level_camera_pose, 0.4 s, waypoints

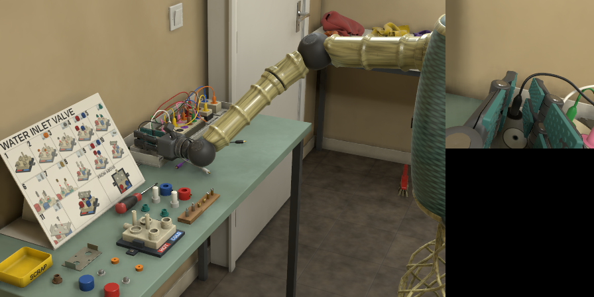R -263 831 1941, -85 0 53, 53 0 85, 20. Base. Camera 906, 0 41 91, 100 0 0
R434708735415500553553500585020 B500500500

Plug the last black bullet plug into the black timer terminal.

R448702735418524551551492586020
